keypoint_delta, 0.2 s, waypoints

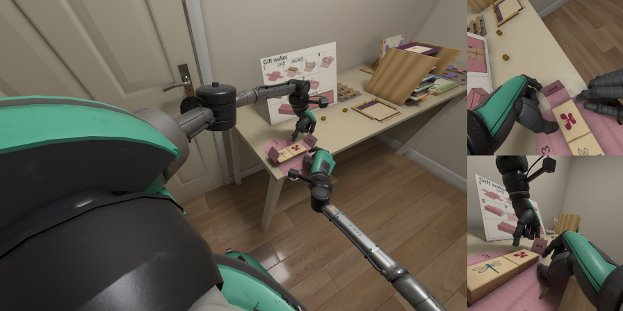R 265 490 412, -2 61 79, 59 -63 50, 6, tips 15 32 124, 16 62 125, 6 44 75, -9 40 66, -22 39 60. L 258 480 498, -21 92 -32, -85 -33 -41, 49, tips 15 -2 125, 15 -90 125, 7 -43 75, -10 -40 66, -21 -39 60. Base. Head 45 45. Camera 513, -6 75 66, 100 7 0

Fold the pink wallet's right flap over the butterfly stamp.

R500503500495508495506495505t496491502i500500500m500500500r500500500l500500500 L493497497504500500496498496t500500500i500500500m500500500r500501500l501500500 B500500500 E499500
